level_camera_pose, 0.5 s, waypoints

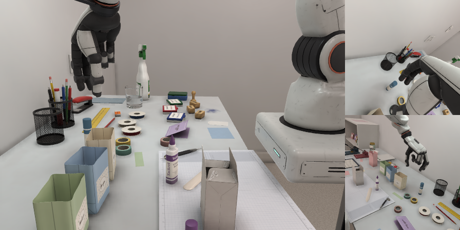R -204 137 706, 2 100 -2, -53 2 85, 72, tips 21 20 177, 34 113 178, 9 113 178, -14 57 94, -31 55 85. Camera 340, 0 29 96, 100 -1 0
R449534427502600498447502585072t500500500i500500500m500500500r500500500l500500500

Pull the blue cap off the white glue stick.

R437537444500600499465501594072t500501500r500500501l501500500
